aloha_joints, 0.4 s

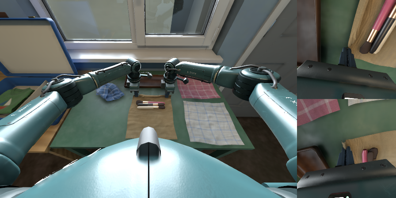R joints 78 19 -96 64 -95 76 -43, 556 -114 772, -1 0 -100, -100 1 1, 2. L joints 70 12 -80 58 71 -85 -45, 562 77 771, -1 1 -100, -100 0 1, 2. Torso joints 343. Base. Head 0 50. Camera 107 0 1267, 65 0 -76, 0 -100 0
[1.222, 0.207, -1.400, 1.006, 1.232, -1.477, -0.782, 0.02, 1.363, 0.335, -1.680, 1.123, -1.666, 1.329, -0.756, 0.02, 0.343, 0.000, 0.000, 0.000, 0.001, 0.869]

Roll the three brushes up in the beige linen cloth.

[1.252, 0.346, -1.431, 1.363, 1.147, -1.475, -0.559, 0.03, 1.446, 0.470, -1.724, 1.457, -1.780, 1.275, -0.530, 0.03, 0.343, 0.000, 0.000, 0.000, 0.002, 0.869]
